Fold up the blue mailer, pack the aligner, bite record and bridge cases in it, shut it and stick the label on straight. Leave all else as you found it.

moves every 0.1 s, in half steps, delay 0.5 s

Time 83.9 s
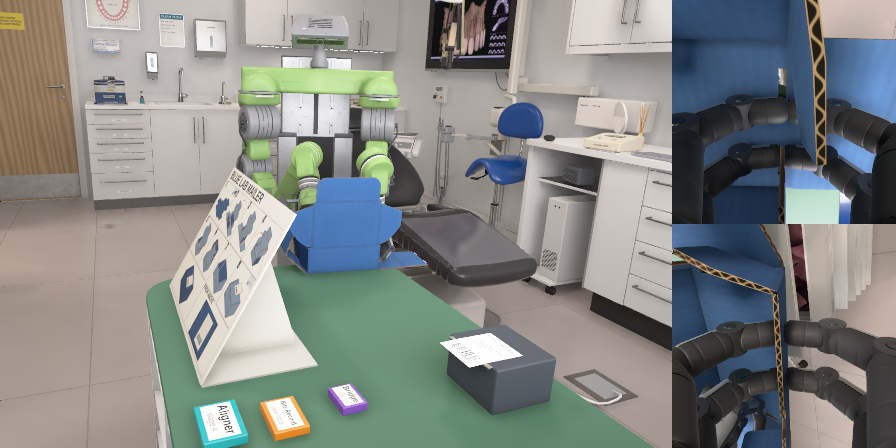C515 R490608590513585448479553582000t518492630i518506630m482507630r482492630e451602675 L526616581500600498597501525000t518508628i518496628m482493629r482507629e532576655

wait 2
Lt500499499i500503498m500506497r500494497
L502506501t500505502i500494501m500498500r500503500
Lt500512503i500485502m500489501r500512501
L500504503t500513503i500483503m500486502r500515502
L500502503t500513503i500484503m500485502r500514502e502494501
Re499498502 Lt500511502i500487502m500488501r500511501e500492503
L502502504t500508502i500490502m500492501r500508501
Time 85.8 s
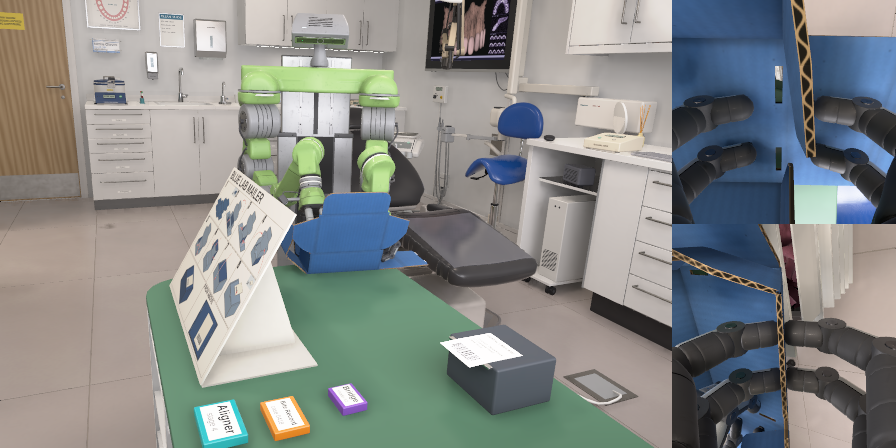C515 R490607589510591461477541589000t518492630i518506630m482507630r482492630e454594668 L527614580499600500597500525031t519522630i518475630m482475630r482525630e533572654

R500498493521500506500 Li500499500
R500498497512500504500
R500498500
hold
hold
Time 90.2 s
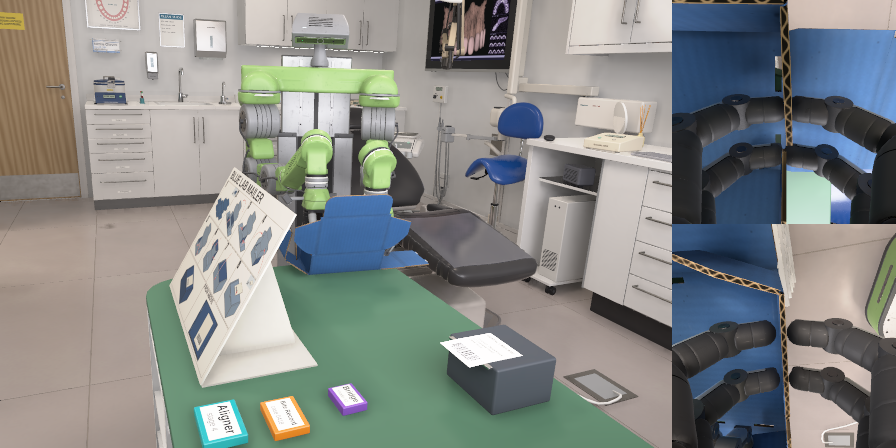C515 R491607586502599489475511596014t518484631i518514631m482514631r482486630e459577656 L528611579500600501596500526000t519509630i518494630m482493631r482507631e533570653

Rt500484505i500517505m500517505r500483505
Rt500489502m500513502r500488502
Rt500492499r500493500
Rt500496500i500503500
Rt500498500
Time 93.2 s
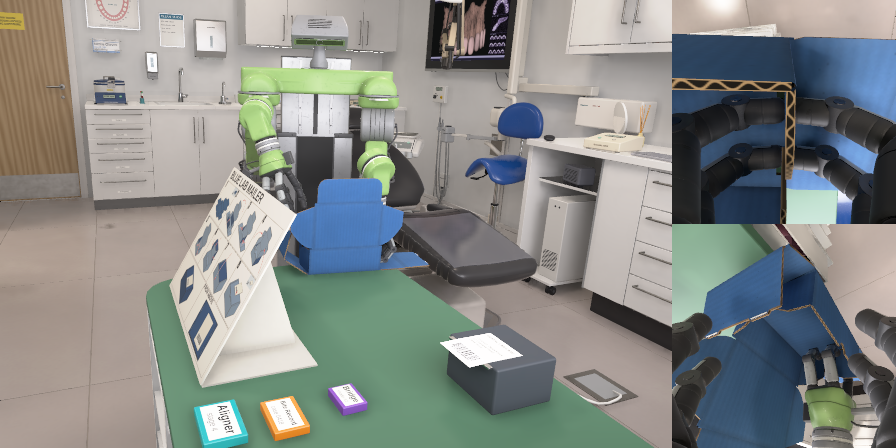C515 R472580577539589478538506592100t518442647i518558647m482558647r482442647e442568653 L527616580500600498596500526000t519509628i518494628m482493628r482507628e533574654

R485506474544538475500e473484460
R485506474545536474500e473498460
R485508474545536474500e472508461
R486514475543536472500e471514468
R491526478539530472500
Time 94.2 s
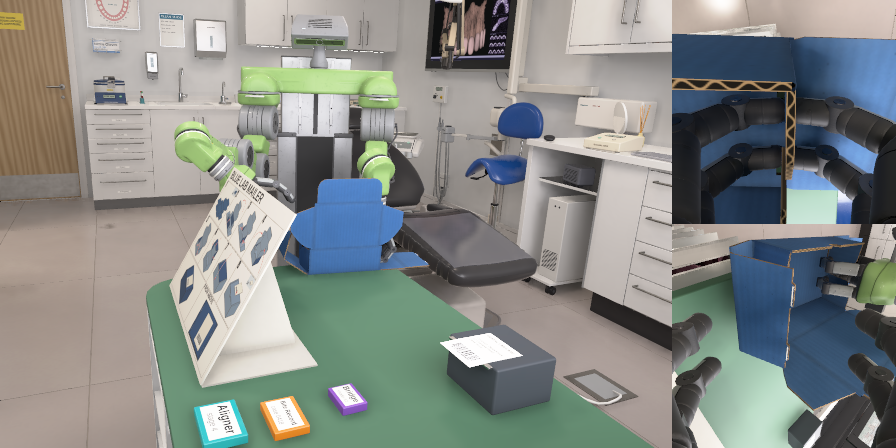C515 R464583563576564510562424518100t518442647i518558647m482558647r482442647e429558632 L527616580500600499596500526000t519509628i518494628m482493628r482507628e533574654

R540512510500500493500
R543504510500500493500
R538498509501500496500
R531490506
R526484505
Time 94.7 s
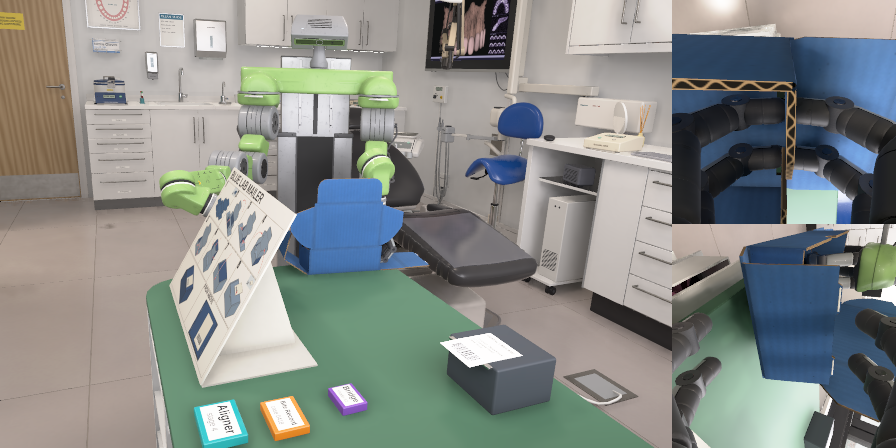C515 R468597564588546515545411507100t518442647i518558647m482558647r482442647e427566630 L527616580500600499596500526000t519509628i518494628m482493628r482507628e533574654

R526484505
R526484505
R526486505501498498500
R526486505
R528486503500498500500
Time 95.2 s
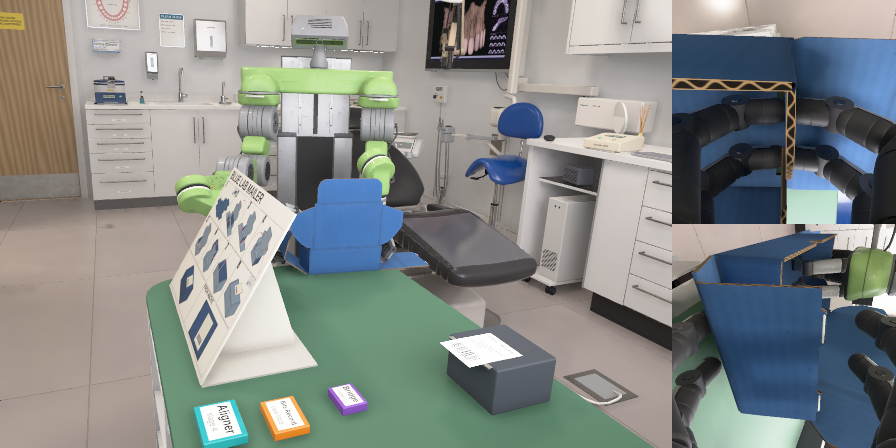C515 R477595566589543514543410507100t518442647i518558647m482558647r482442647e431569633 L527616580500600499596500526000t519509628i518494628m482493628r482507628e533574654

R522490504500498500500
R512496501t500502500
hold
Rt500503500
hold
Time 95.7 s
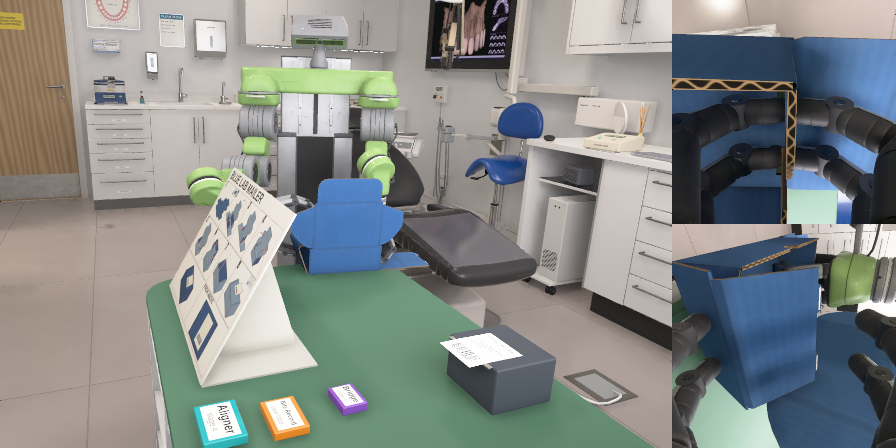C515 R483591568589543515542410508101t518441646i518558647m482558647r482442647e434569635 L527616580500600499596500526000t519509628i518494628m482493628r482507628e533574654

Rt500502500i500494500m500496499r500506500
R504504498499500504500i500489500m500490499r500511500
R504506498498500506500i500488500m500489500r500512500
R503506500498500506500i500488495m500487496r500499500
R503508500498500506500i500488490m500487491
R504508498498500506500i500487485m500487486r500497500
R506508499498500506500i500489489m500489488
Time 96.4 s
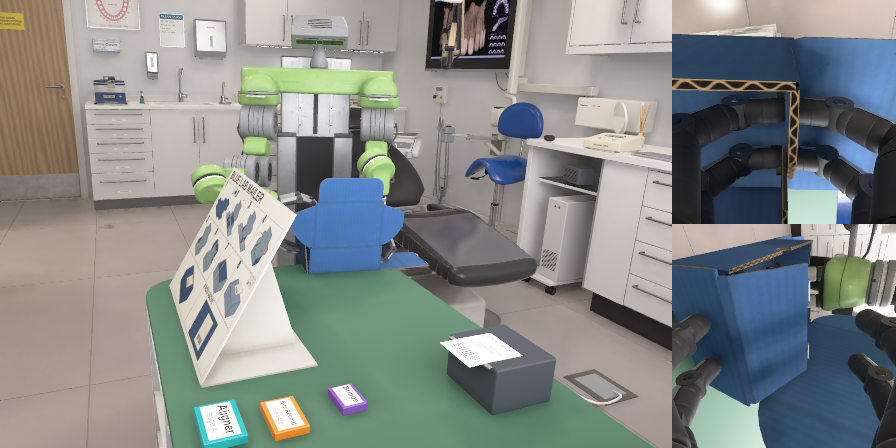C515 R484590569589543516543410508098t518441646i518555647m482555647r482445646e435569635 L527616580500600499596500526000t519509628i518494628m482493628r482507628e533574654

R506508499497500508500i500490494m500490493
R506510499496500512500i500490498m500490497
R507510500496500515500i500495499m500495499
R509512502497500518500i500495500m500495500
R509514502497500518500i500495500m500495500
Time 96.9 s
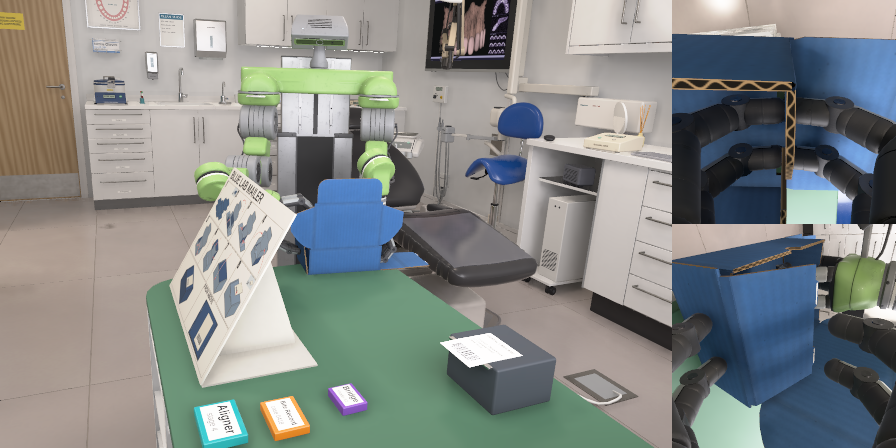C515 R485592568586549515548413510075t518442646i518533634m482534635r482446646e436569635 L527616580500600499596500526000t519509628i518494628m482493628r482507628e533574654

R510512500495500516500
R508510499494500518500t500507501i500498499m500498499r500508501
R507512500496500519500t500509501i500498498m500498498r500511501
R509512502497500518500i500498498
R508512499496500519500
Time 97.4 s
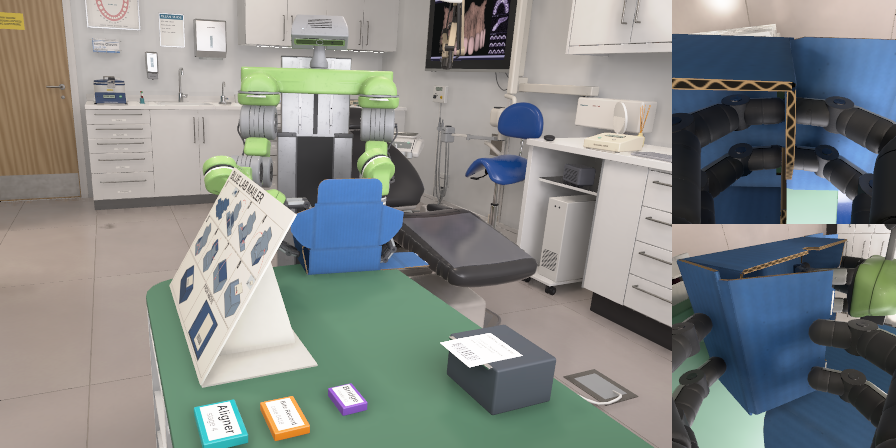C515 R486595569579560513559420513064t518442646i518522630m482523630r482446646e438569637 L527616580500600499596500526000t519509628i518494628m482493628r482507628e533574654

R506512499496498522500
R506512499495498524500
R504514498494500525500
R503516500494500528500
R503512500496500522500
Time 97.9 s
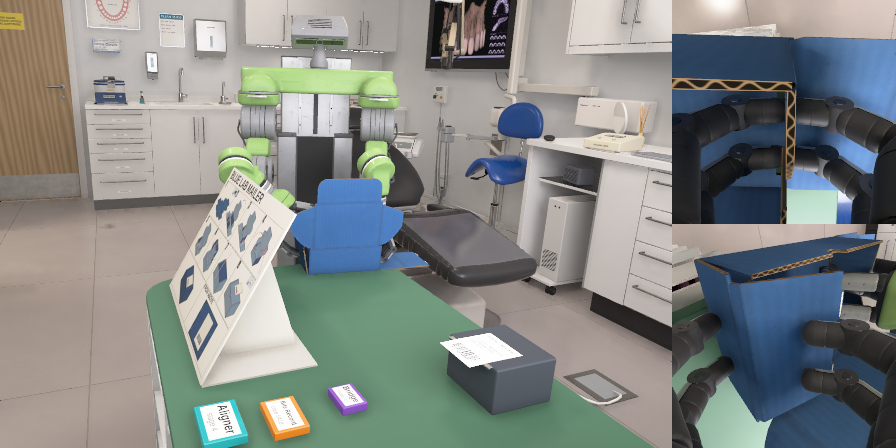C515 R487598569568573509571432517052t518450647i518518629m482519629r482454647e442569638 L527616580500600499596500526000t519509628i518494628m482493628r482507628e533574654

R503506500499500512500
R501504498
hold
R501502498 L501502498500500500500
Ri500500501
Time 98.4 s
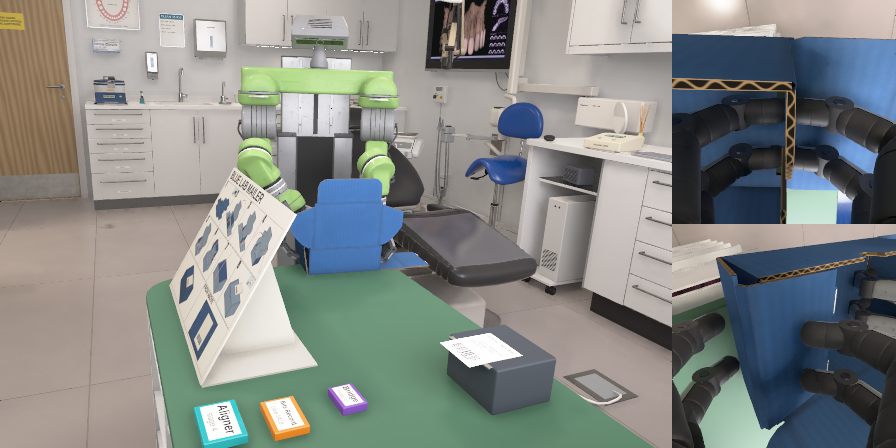C515 R487601569549587505585451521051t518451647i518518628m482519628r482456647e447569639 L527616580500600499596500526000t519509628i518494628m482493628r482507628e533574654

hold
hold
hold
hold
hold
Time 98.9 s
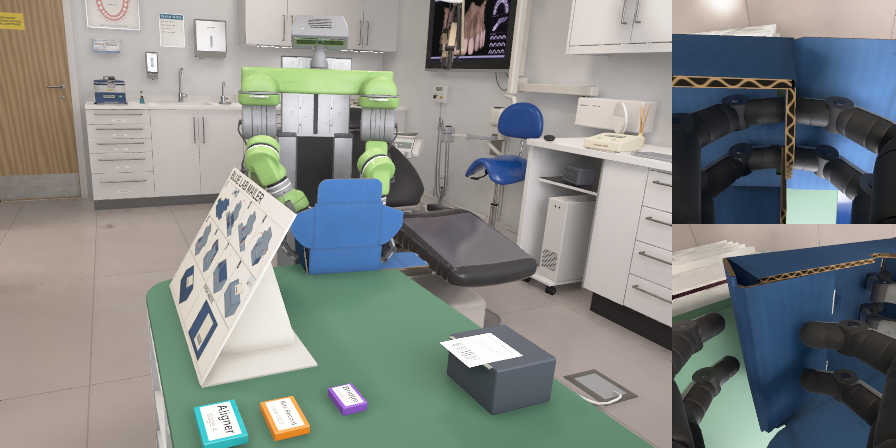C515 R487602569546589505586454521051t518451647i518518628m482519628r482456647e448568638 L527616579500600498596500526000t519509629i518494629m482493630r482507630e533573654

R503500500499500504500 L500522507503500500500
R504500498497500510500 L499536512504500501500
R504506498497498518500 L499538512
R503512500495498524500 L500536510506500499500
R500514500495498526500
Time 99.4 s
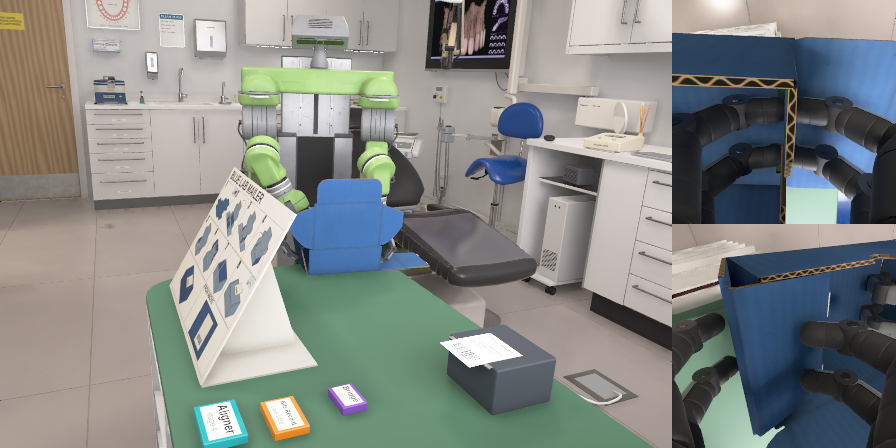C515 R488602569546589505586454521051t518451647i518518628m482519628r482456647e447568639 L527616579500600498596500526000t519509629i518494629m482493630r482507630e533573654

R497512498497498528500
R494516498497500528500
R493518500497500528500
R491520498497498528500
R490524497498498526500
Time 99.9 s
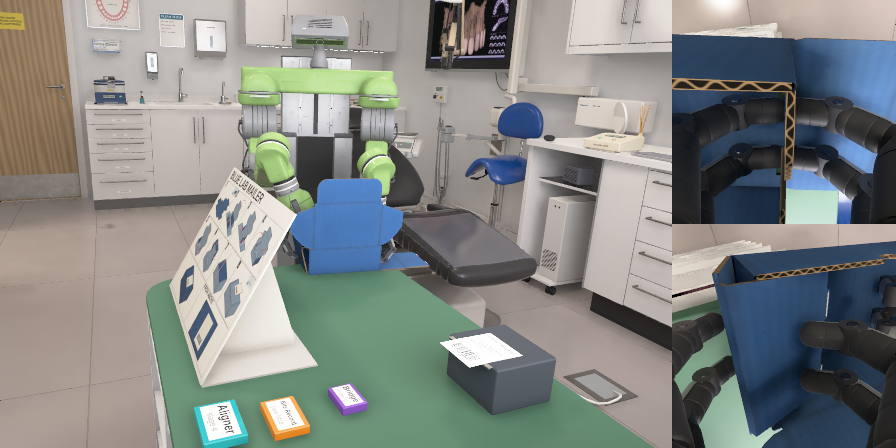C515 R488603569533594503592467524051t518451647i518518628m482519628r482456647e452567638 L527616579500600498596500527000t519508628i518494628m482493629r482507629e533573654

R490524497500498517500m500499501
hold
Rt500501500i500496502m500498502r500502500
Rt500502500m500497501r500504500
Rt500503500i500495501m500496501r500505500
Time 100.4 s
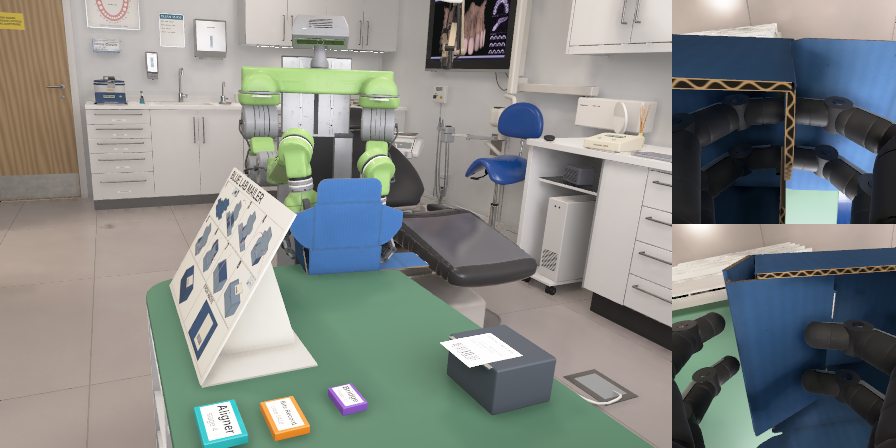C515 R487604568509600499596491526053t518451647i518521627m482520627r482456647e458565638 L527616579500600498596501527000t519508628i518494628m482493629r482507629e533574654

Rt500504500i500494501r500505499
Rt500504500i500493501m500495500r500505500
Rt500504500m500494500r500505500
Ri500493500r500504500
hold
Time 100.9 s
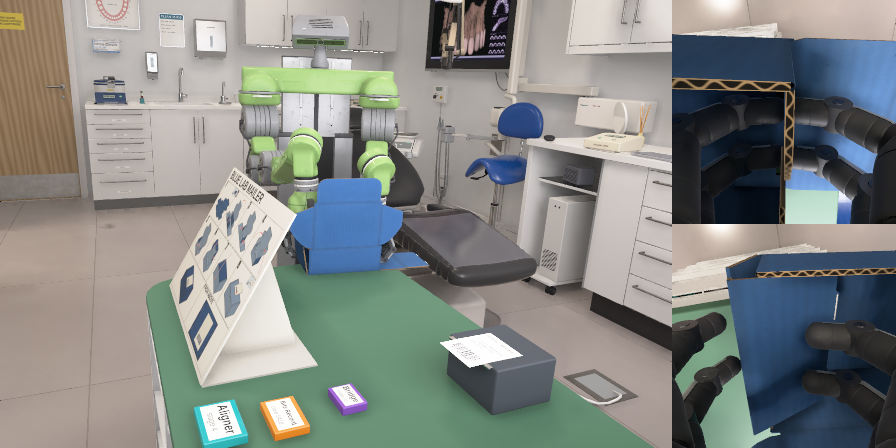C515 R487604568505600498596495526052t518453647i518521626m482520627r482460647e459565638 L527616579500600498596501527000t519508628i518494628m482493629r482507629e533574654

hold
hold
hold
hold
hold
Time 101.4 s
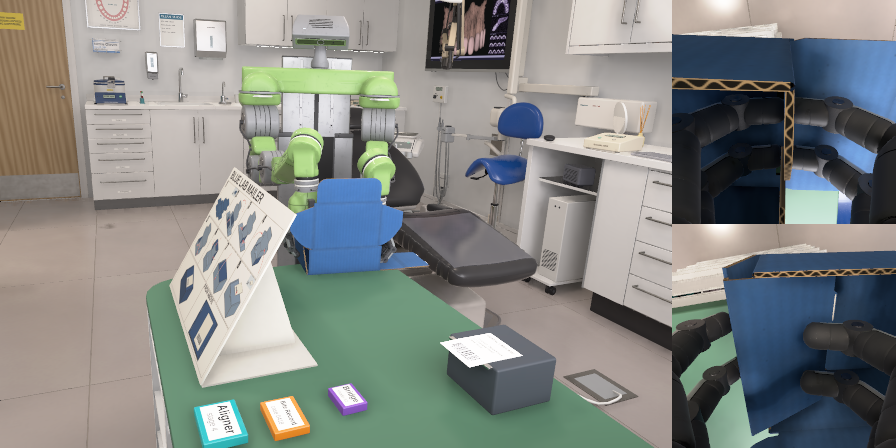C515 R487604568505600498596495527045t518458647i518519626m482518626r482466647e459565638 L527616579500600498596501527000t519508628i518494628m482493629r482507629e533574654

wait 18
R484518498504500495500t500503500i500491500m500493499r500505499
R484514498507500488500t500515498i500483494m500484494r500522494
R482512497509500484500t500526494i500475487m500476487r500536487
R485508496509500482500t500516496i500479490m500482491r500527491
R490506497507500480500t500502500i500491500m500493500r500518495
R493504500506500482500t500495501i500506511m500505510r500509497
R496506499504500488500t500492502i500510513m500509512r500503499
R497510500t500487501i500509508m500509507r500494500
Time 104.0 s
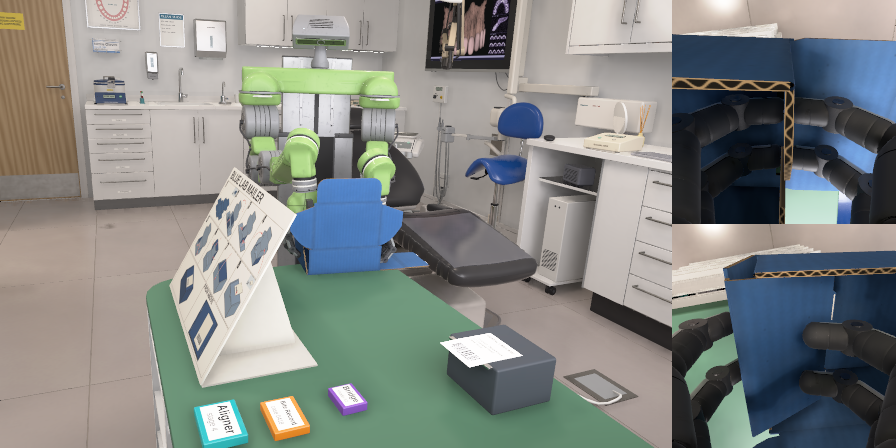C515 R487604568512599501596489526031t518468646i518515624m482513624r482471646e457564637 L527616579500600498596501527000t519508628i518494628m482493629r482507629e533574654

Rt500500495i500514510m500513510r500506484
Rt500515486i500514509m500513508r500510479
Ri500512509m500511508r500509485
Rt500511490i500508505m500508505r500506491
Ri500504503r500505496
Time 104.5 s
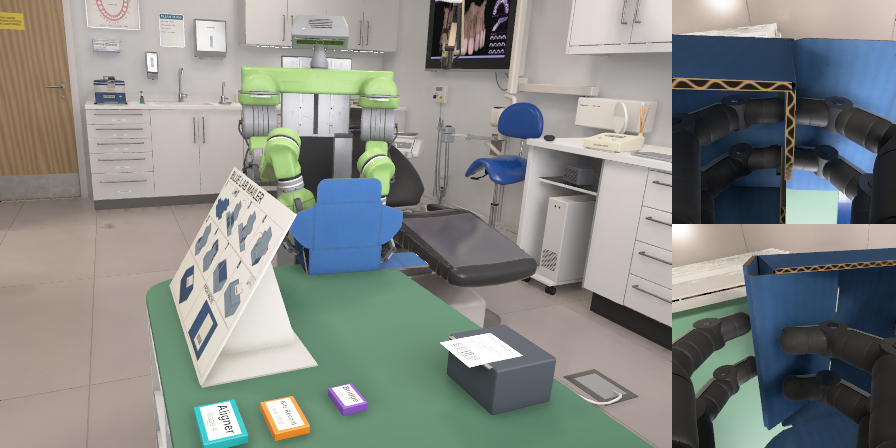C515 R485602568524597505594475525025t518467647i518508623m482508624r482474646e453563636 L527616579500600498596500527000t519508628i518494628m482493629r482507629e533574654

Rt500504497i500498500m500500501r500504498
Rt500503498i500496499m500498500r500504500
Ri500494498m500496499r500504501 L500500500500500500500
Rt500502498i500494497m500495498r500503502
Ri500494497m500495497r500502502 L502504501
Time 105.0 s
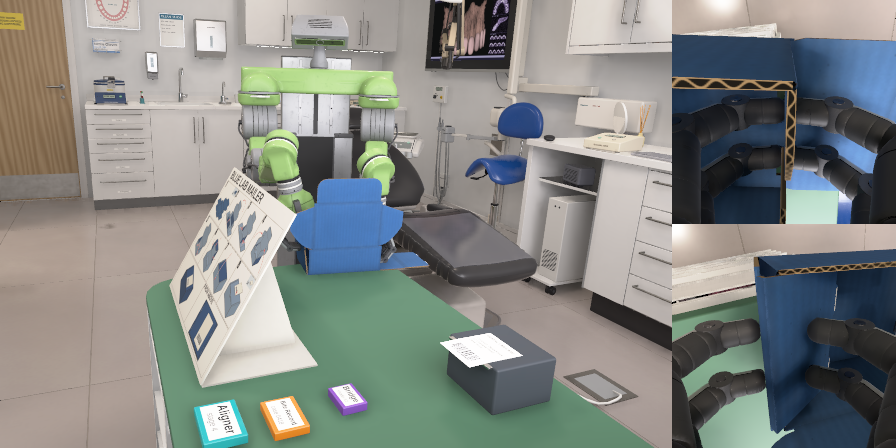C515 R485604568525597506594474525028t518480632i518524634m482524634r482481627e453564636 L527616579500600499596500527000t519508628i518494628m482493629r482507629e533574654

R499498504i500495497
Ri500495498m500497498r500501502
Ri500496497m500497498
Rt500499500i500497498 Li500508496m500510495r500491495
Rt500501500i500496498m500496499r500503499 L501516506503500500500t499490494i500515490m500518488r500483488
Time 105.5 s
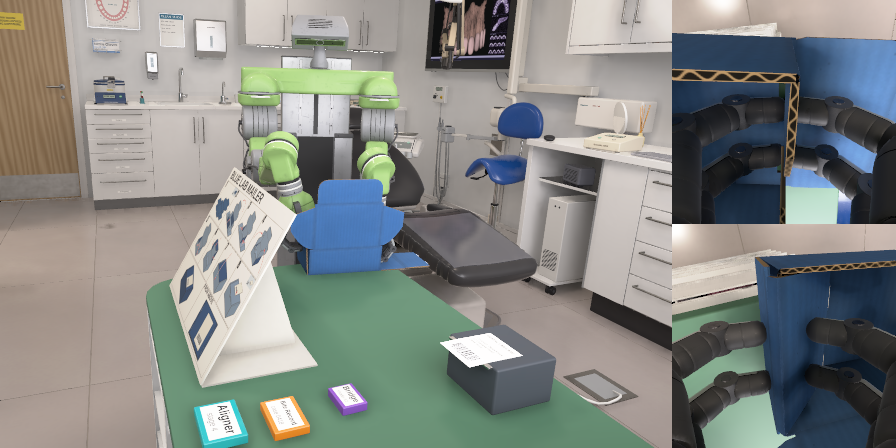C515 R485604568525597506593474525022t518483630i518521632m482521633r482483628e453564636 L527616579500600498596500527000t519509629i518494629m482493630r482507630e533573654

Rt500503499i500494498m500494498r500506497 L501532508t499484489i500524481m500526479r500475479
R500504500m500494497 L500536510504500501500t500482487i500526478m500528476r500472476
Rt500502500i500496499m500496498r500504498 L500534510506500499500i500526480m500528478r500473479
Rt500500501i500499500m500499500r500502500 Lt500483489
Rt500499501i500501500m500501501r500501500
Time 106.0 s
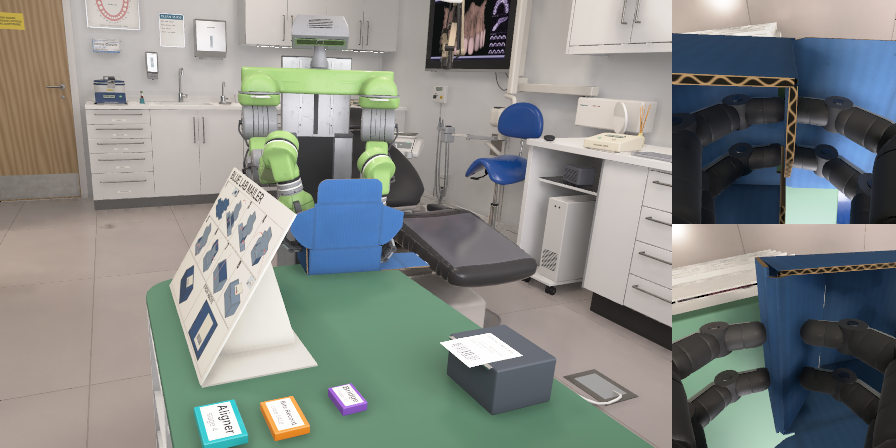C515 R485604568525597506593474525020t518482629i518518630m482518630r482483630e453564637 L527616579500600498596500527000t519509629i518494629m482493630r482507630e533573654

Rt500498500m500502501r500500501
Ri500501500
R502502501t500499500
Rt500500501i500502501m500502501r500498500
Rr500498500
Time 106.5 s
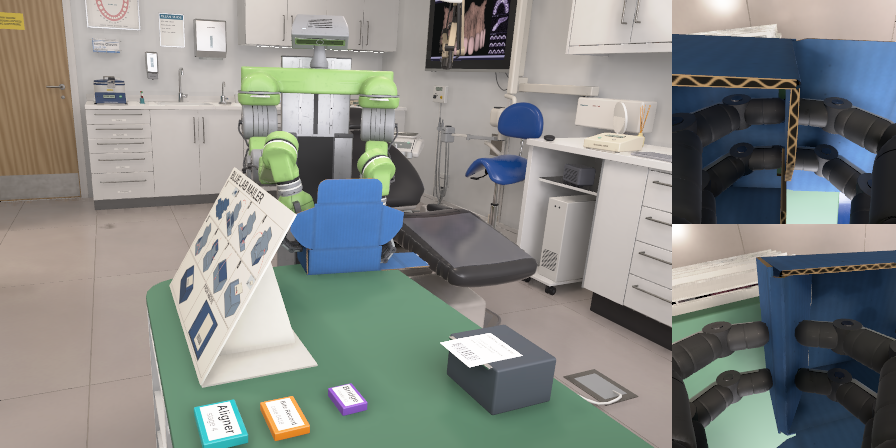C515 R485604568525597506593474525015t518484630i518515629m482515629r482484630e453564636 L527616579500600499596501527000t518507627i518495627m482494628r482507628e533573654

Ri500501502
hold
Ri500500501
R501502498500500503500
R500508500498500509500r500501500
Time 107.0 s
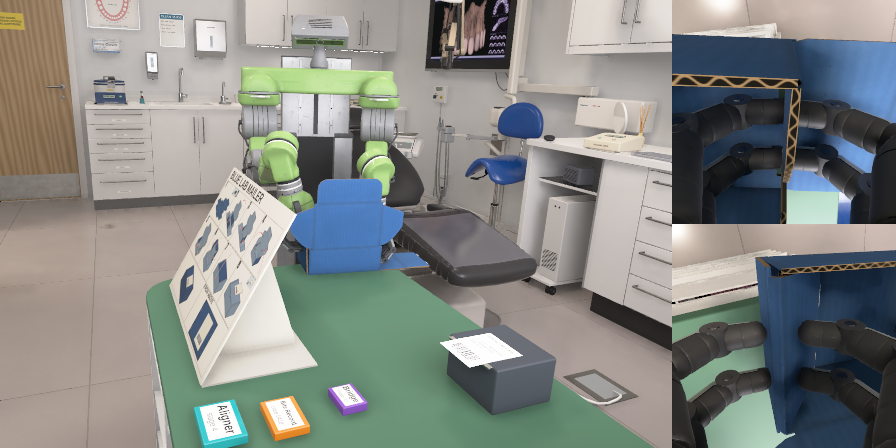C515 R485604568525597506593474525019t518482630i518517630m482518630r482483630e453564636 L527616579500600499596500527000t518507627i518495627m482494628r482507628e533573654

R500510500498500513500i500499500
Rm500499500
hold
R500500500i500498499 L500500500500500500500
hold
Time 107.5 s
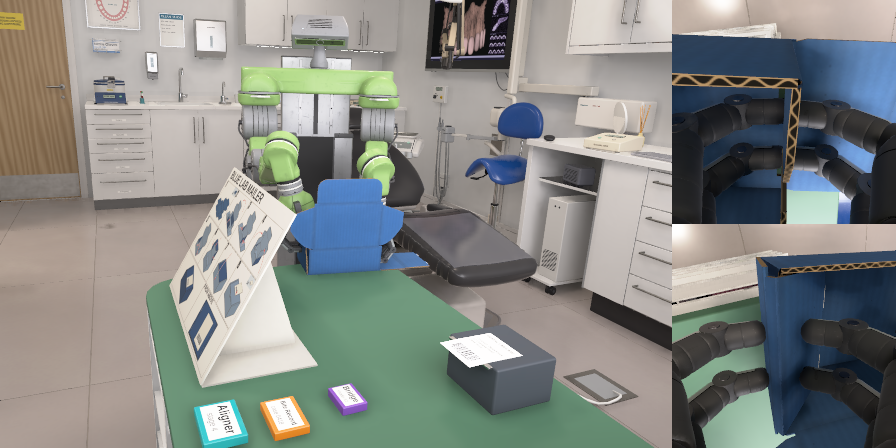C515 R485604568522597506594477525021t518482631i518519631m482519631r482482630e453564636 L527616579500600499596500527000t518507627i518495627m482494628r482507628e533573654

Rm500498500
hold
Ri500498499
L500504503
R499502502 L501514506503500500500
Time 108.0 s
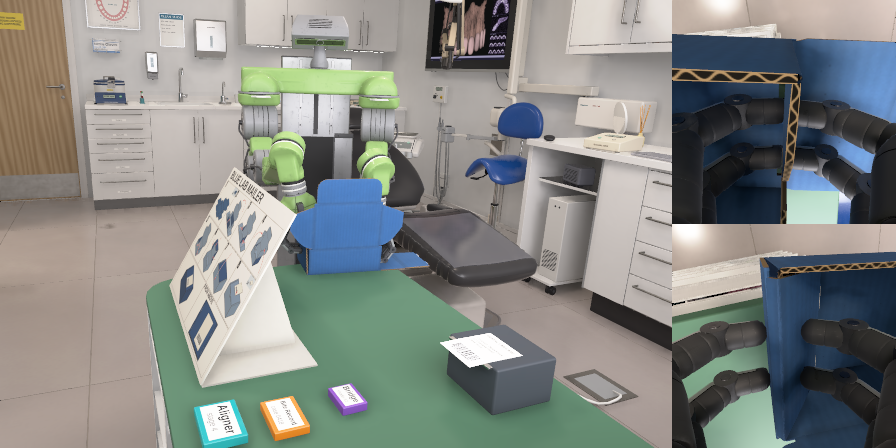C515 R485605568519598505595481525020t518482631i518519631m482518631r482482630e454564636 L527616579500600498596500527000t518507628i518495628m482494629r482507629e533573654

R499504502498500503500i500498499 L501528508
R498508499497500510500m500498499 L502532511
R498512499496500515500 L502532511506500499500
R498516499497500518500
R498516499497500518500
R500510500498500513500i500499500
hold
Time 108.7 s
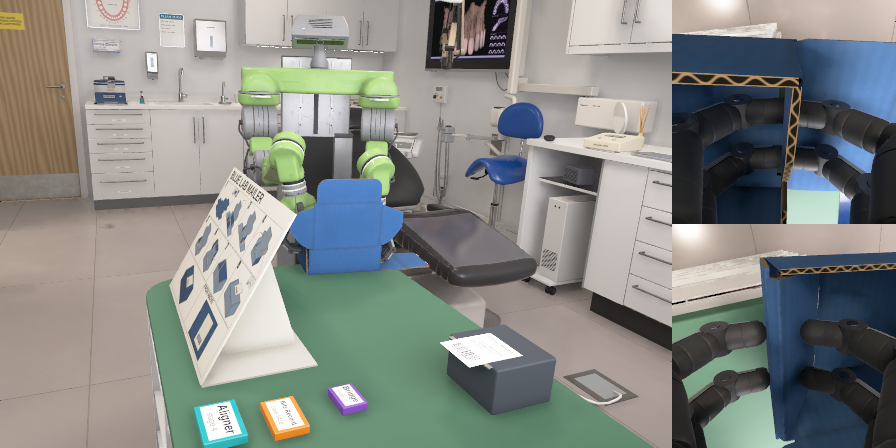C515 R485605568517599504595483525020t518482631i518518630m482518631r482482630e455565637 L527616579500600498596501527000t518507627i518495628m482494629r482507628e533573654

hold
R498506499499500502500t500502500i500500501r500501500
R500512500498500503500t500505500m500500501r500505500
R502514501499500504500i500501500
R500512500t500504500r500505500
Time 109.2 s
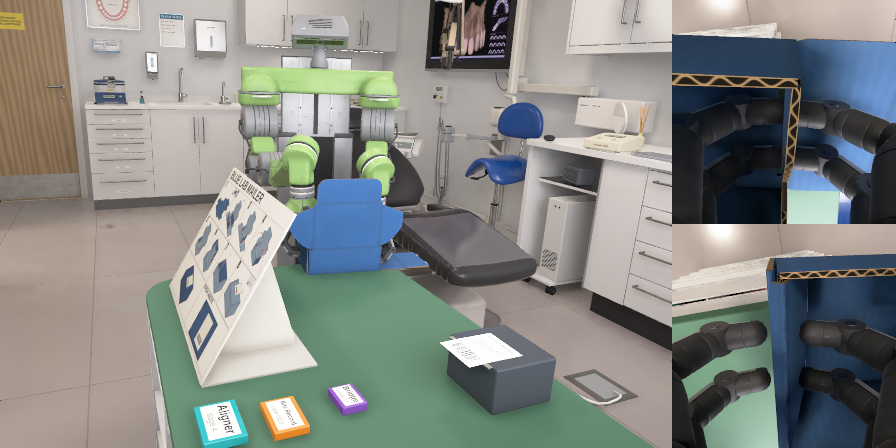C515 R484608568503600501597496525019t518482631i518517630m482517630r482482630e459566637 L527616579500600498596500527000t518507627i518495627m482494628r482507628e533573654

R501510498499500502500t500498500r500505500
R501510498499500502500r500505500
R502510501t500502498i500494498m500493497r500505497
R502514501t500512493i500483491m500481489r500516489
R503518500t500518488i500474483m500473481r500525481
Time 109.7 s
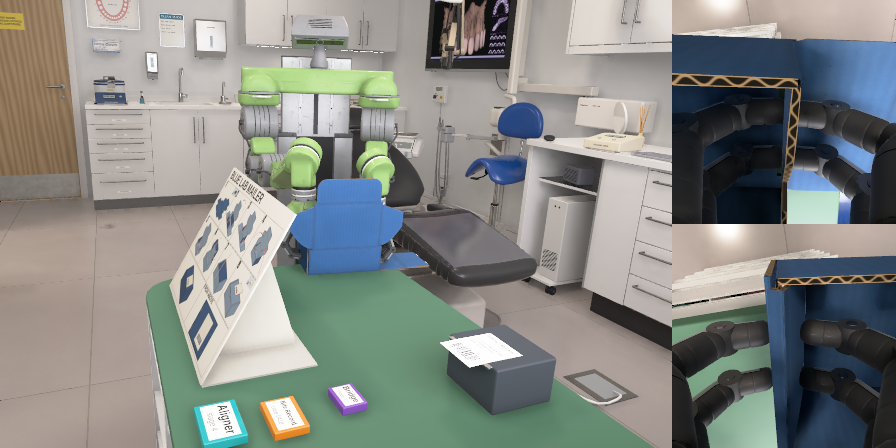C515 R484610568501600500597499525015t518487631i518518630m482518631r482486630e459568638 L527616579500600498596500527000t518507627i518495627m482494628r482507628e533573654

R504520501t500516489i500476483m500475481r500526480
Rt500514491m500476482r500525482
hold
Rt500514491
hold
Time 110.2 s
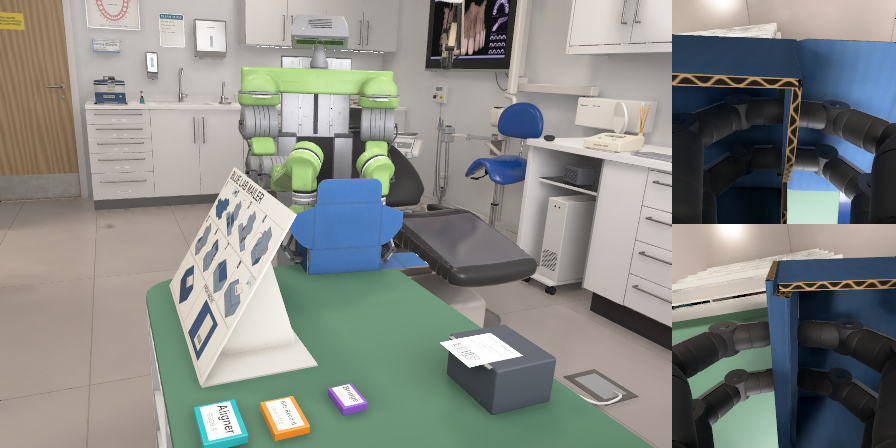C515 R483613567500600500597500525005t518491627i518512627m482512628r482491627e459570638 L527616579500600498596500527000t518507627i518495627m482494628r482507628e533573654

Lt501488492i500520486m500522485r500478485
L502526507t500496498i500508496m500509496r500491496
L504520505t500501500i500501500m500501500r500499500
L502516504t500501500i500499500m500499500r500501500
L502510504503502500500t500501500i500499500
R506518502 L502504501t500502500i500498500m500498501r500502501
L502496501t500506502i500493501m500493501r500506501
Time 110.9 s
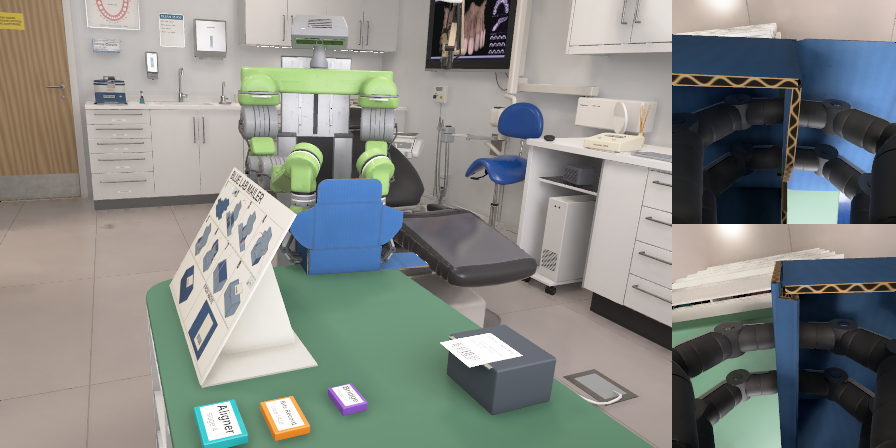C515 R483613567500600499597500526005t518491627i518512627m482512628r482491627e459570638 L527616579500600499596500527000t518508628i518495628m482494628r482507628e533573654

L503484500t500514503i500484502m500484502r500514502
L501466498t500518502i500481502m500480502r500520502
L503440500t500512501i500486502m500486501r500514501
L509426502499502504500t500504500
L534436508496500519500m500498500
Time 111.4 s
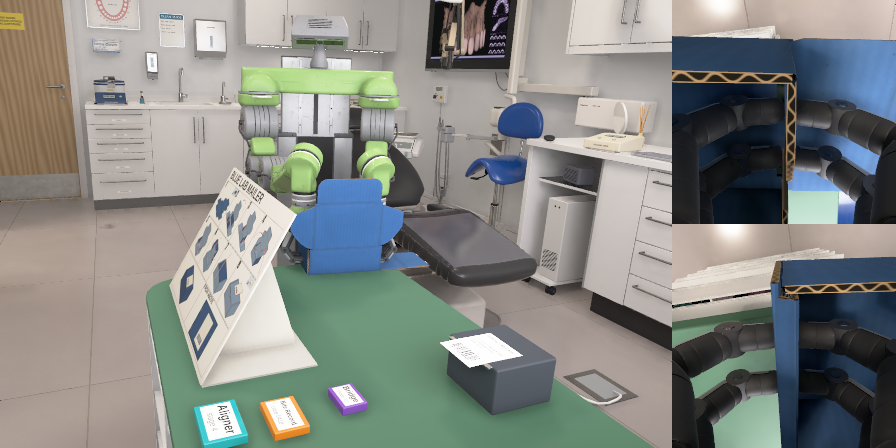C515 R483613567500600499597500526005t518491627i518512627m482512628r482491627e459570638 L527616579500600500597500526005t518512628i518491628m482491628r482510629e533572653

L564458515492500537500
L584484521491500548500i500499500
L592502521489500554500
Re502508501 L594512521487500558500e580528527
L592516521486500555500
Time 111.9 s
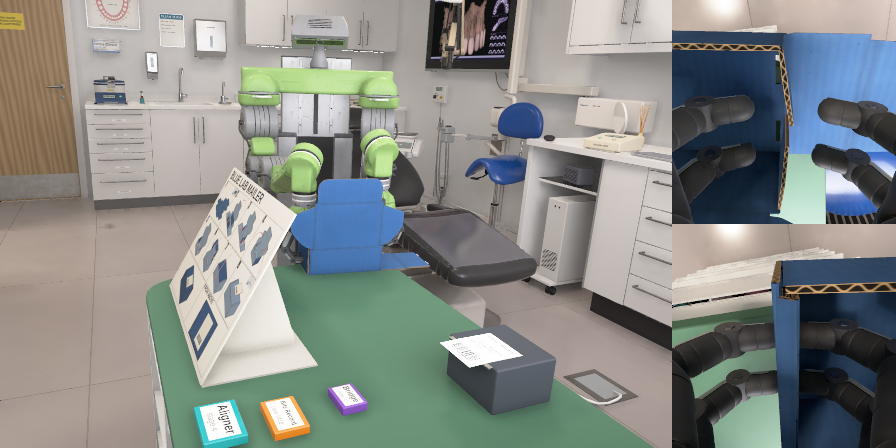C515 R484613567501600499597500526005t518491627i518512627m482512628r482491627e459570638 L530601580494600498596506526039t518528630i518473630m482472630r482528630e536562654

L576536519490500547500
L556560515491500538500
L531578508495500524500
L510580503496500512500
L502552501
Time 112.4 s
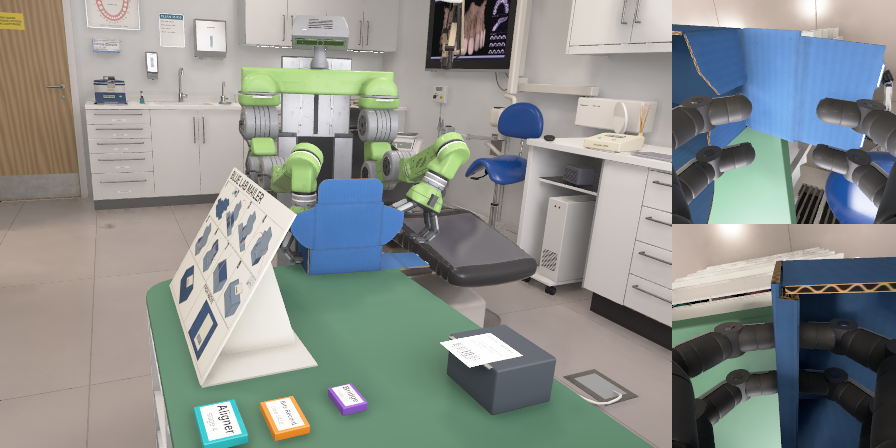C515 R484613567500600499597500526005t518491627i518512627m482512628r482491627e459570638 L553600586448584486581554522039t518527630i518472630m482472630r482528630e556567663

hold
hold
L498500499
L494500498
L476496492
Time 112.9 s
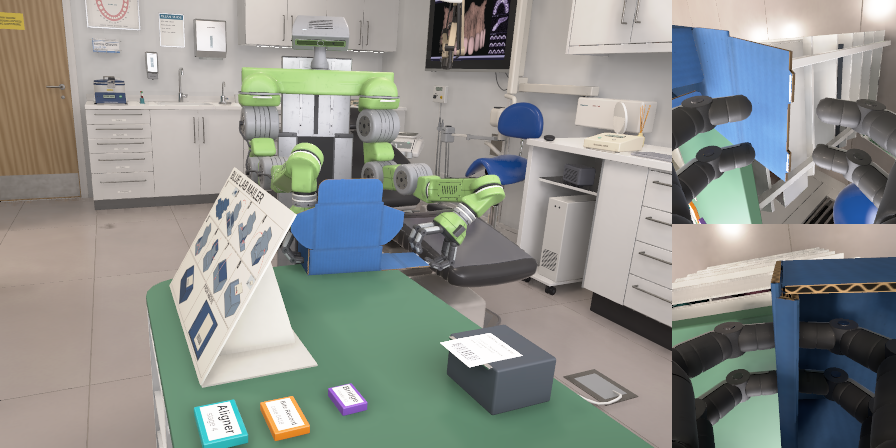C515 R484613567500600499597500526005t518491627i518512627m482512628r482491627e459570638 L560617588431570482568571518039t518527630i518472630m482472630r482528630e563577665

L457492488
L452484487
L458474489502500501500
L469458492500500503500
L479446494498500506500
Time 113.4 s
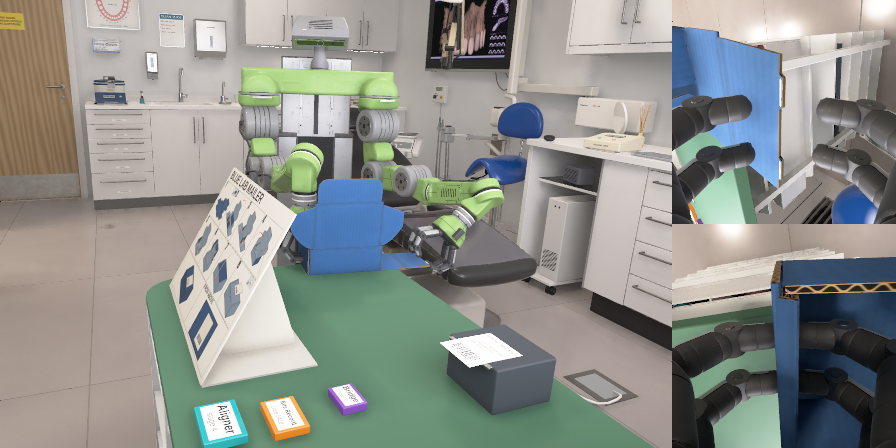C515 R484613567500600499597500526005t518491627i518512627m482512628r482491627e459570638 L558617587432571482569571518039t518527630i518472630m482472630r482528630e562577665

L482442497498500513500
L481442496496500522500t501500500
L475444494492502527500
L470446493492502531500
L464450491493500530500r500499500
